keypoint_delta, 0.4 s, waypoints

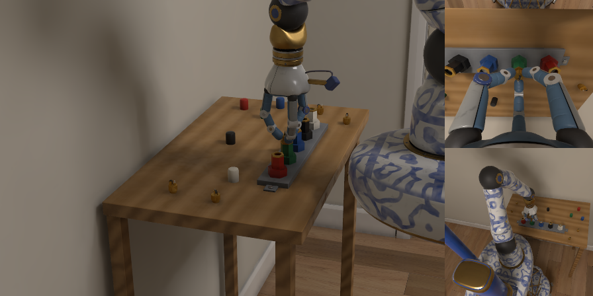R 113 552 1396, -1 100 0, -77 -1 -64, 14, tips 0 -15 146, 13 7 147, -13 7 147. Base. Camera 625, -1 38 92, 100 3 0

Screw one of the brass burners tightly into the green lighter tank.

R500500501492499485508499511t500517491i478487485m521488486 B500500500
